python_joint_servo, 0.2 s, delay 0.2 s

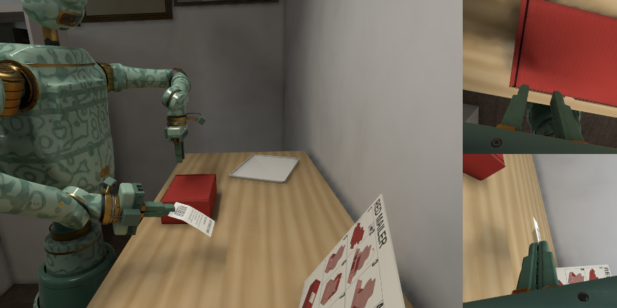R joints 69 73 -120 128 -50 -48 57, 411 -221 150, 83 49 -27, 31 0 95, 0. L joints 91 45 -101 128 108 -97 114, 352 164 163, 0 1 -100, 1 -100 -1, 30. Torso joints 371. Base. Camera 620 -892 490, -7 96 -29, 100 7 -3
right.servo_j([1.207, 1.277, -2.093, 2.233, -0.880, -0.840, 0.987])
right.gripper.move(0.000)
left.servo_j([1.586, 0.782, -1.770, 2.228, 1.878, -1.694, 1.994])
left.gripper.move(0.030)
torso.move(0.371)
base.move(0.000, 0.000, 0.000)

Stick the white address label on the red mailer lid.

right.servo_j([1.135, 0.896, -2.020, 2.336, -0.343, -1.254, 0.716])
left.servo_j([1.585, 0.783, -1.770, 2.229, 1.877, -1.693, 1.993])
